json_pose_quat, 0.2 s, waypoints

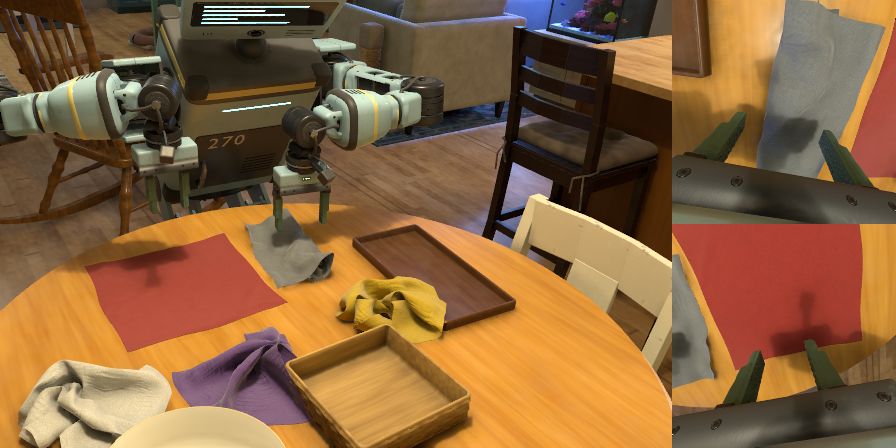R 398 -284 144, 1 0 -100, 0 -100 0, 50. L 438 -18 67, 0 0 -100, -13 -99 0, 88. Base. Camera 1532 -611 717, -75 47 -47, 51 86 5
{"right": {"position": [0.398, -0.284, 0.144], "rotation": [0.002, -1.000, 0.002, -0.006], "gripper": 0.050}, "left": {"position": [0.438, -0.018, 0.067], "rotation": [0.002, 0.998, -0.063, 0.002], "gripper": 0.088}, "base": [0.000, 0.000, 0.000]}

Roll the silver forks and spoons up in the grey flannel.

{"left": {"position": [0.438, -0.018, 0.057]}}
